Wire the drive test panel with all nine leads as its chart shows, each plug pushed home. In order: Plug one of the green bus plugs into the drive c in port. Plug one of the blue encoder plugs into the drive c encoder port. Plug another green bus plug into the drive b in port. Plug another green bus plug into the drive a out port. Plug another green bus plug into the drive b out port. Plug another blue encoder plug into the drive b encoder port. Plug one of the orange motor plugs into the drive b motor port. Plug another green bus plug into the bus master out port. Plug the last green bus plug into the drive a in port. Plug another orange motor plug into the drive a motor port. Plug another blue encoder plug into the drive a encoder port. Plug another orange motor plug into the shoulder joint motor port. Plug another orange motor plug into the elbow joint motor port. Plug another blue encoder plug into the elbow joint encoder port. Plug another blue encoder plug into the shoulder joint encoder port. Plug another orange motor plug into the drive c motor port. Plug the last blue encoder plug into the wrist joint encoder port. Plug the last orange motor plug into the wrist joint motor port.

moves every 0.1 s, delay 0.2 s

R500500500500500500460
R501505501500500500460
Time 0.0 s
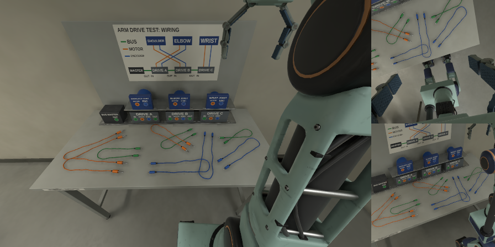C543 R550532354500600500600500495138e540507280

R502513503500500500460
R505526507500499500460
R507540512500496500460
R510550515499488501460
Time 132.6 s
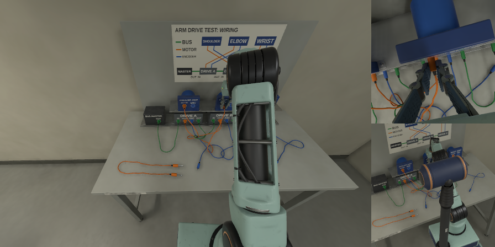C543 R564620421499595532600500501015e536530319

hold
hold
R499497497500500500497
R498492491
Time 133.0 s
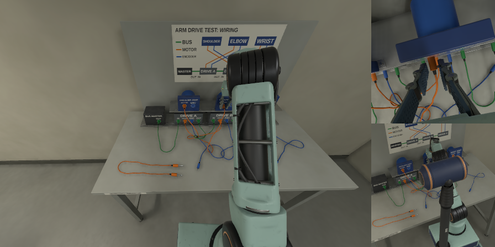C543 R564620421499595532600500501025e536530319

R492488480499497499500
R482486467498492498500
R472487458496483496500
R464492454494472493500
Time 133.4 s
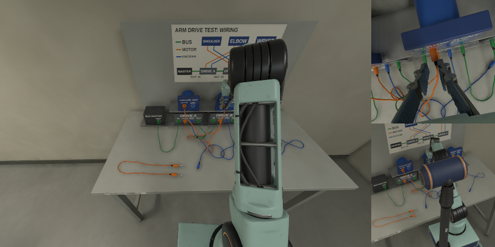C543 R561616414499595531600499505022e535526314

R460499456492464491500
R458503458491458491500
R460505462490457493500
R462507465490456494500
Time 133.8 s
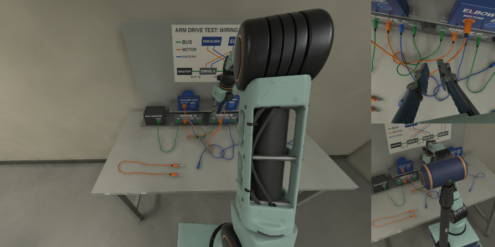C543 R545613395498597522587491548022e532516300

R462509467491455495500e494497494
R463510469492456497500e494498496
R464512469492456499500e496500499
R465513470492456501500
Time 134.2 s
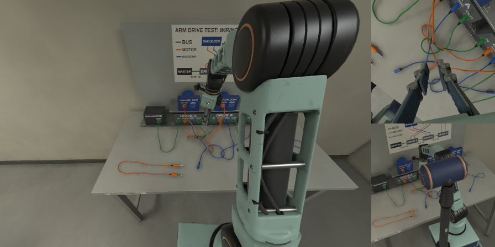C543 R528617380497600508538494592022e531513294

R464514471492456502500
R464517470492456504500
R463520470493456506500
R463522470494457507500
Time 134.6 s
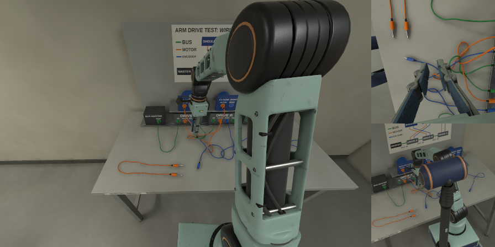C543 R512622367495600493471505596022e529513294

R462526470494458508500
R460531470494459509500
R464536472495466509500
R471540477496477507500e488515521
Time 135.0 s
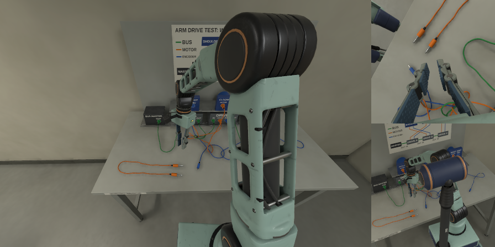C543 R496633354493598480419506558022e527516299

R481536485498488504500
R490528492500495502500
R497515498
hold
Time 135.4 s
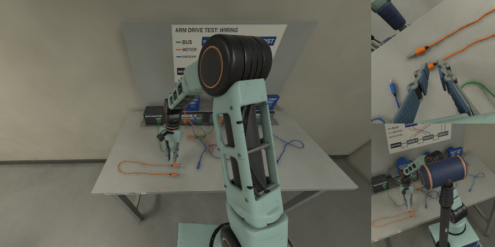C543 R485650345493596473405501530022e522522308

R500501500
hold
hold
B500499500
B500494500
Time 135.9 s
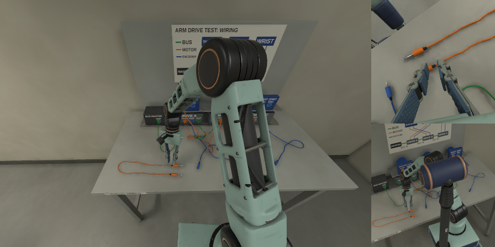C543 R484652345492596474405500530022e522524309

B500487500
B501481500
B502476500
B502471500
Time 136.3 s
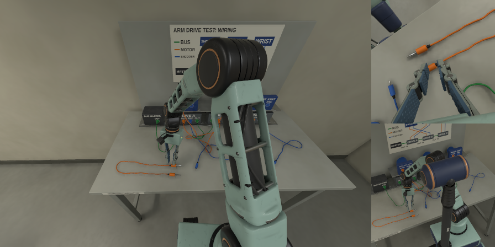C543 R484652345492596474405500530022e521524309

B502468500
B501466501
B501466501
B502467500
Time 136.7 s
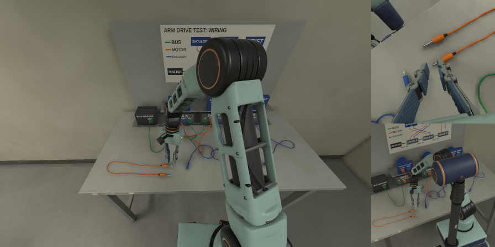C543 R484652345492596474405500530022e520524309

B502470500
B502473500
B501478500
B501483500
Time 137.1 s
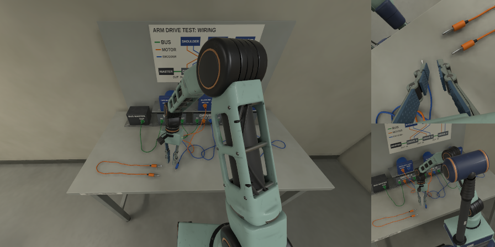C543 R484652345492596474405500530022e520524309

B500489500
hold
hold
hold
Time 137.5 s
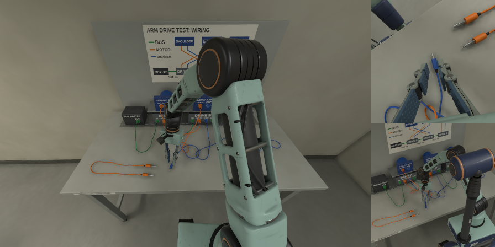C543 R484652345492596474405500530022e521524309

hold
hold
hold
R500510501
R500520503499501501500
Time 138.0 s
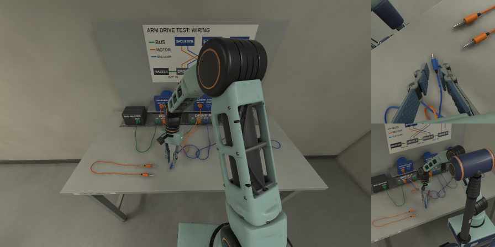C543 R484652345492596474405500530022e522524309

R500520503
R500513501500500500500
R500509500
R500508500500500500478
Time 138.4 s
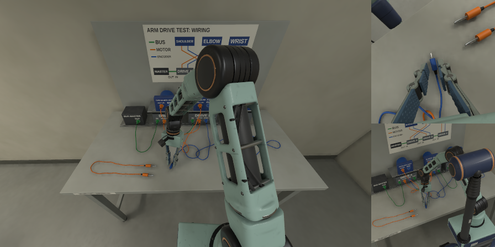C543 R484658346491596472405500531022e521527313

R500505500
R500503500
hold
hold
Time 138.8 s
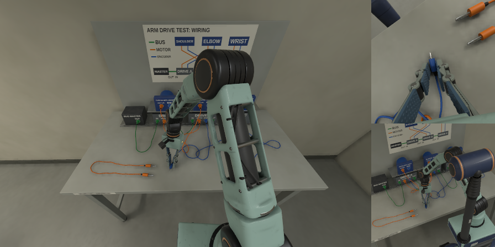C543 R484662346491596472405500531013e521529315

hold
hold
R494498496
R486493491
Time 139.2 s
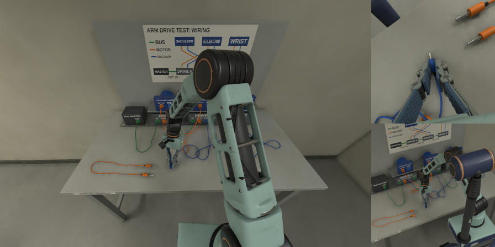C543 R484662346491596472405500531012e521529316

R474483484
R465473480
R464462480501504499500
R471454485501510497500
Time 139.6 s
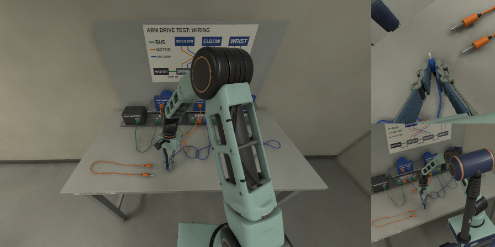C543 R478658342491596473405500531012e518527312

R493450500502521494500
R515450516503533492500
R532458528504540491500
R540468534505543491500
